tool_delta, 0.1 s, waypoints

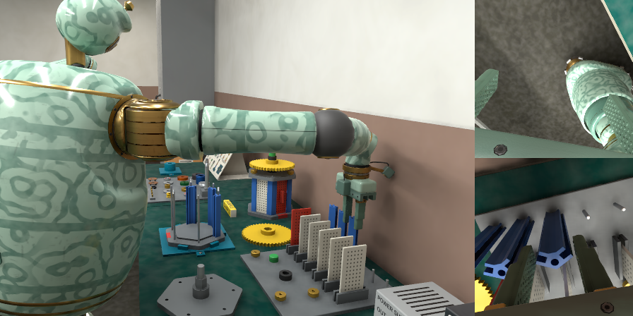R 307 356 934, 0 100 0, 29 0 -96, 40. L -514 164 1279, -1 100 0, 83 1 -55, 110. Base. Camera 487, 0 20 98, 100 -1 0

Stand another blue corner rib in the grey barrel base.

R500500500500499499490 L500500500499500500500 B500500500
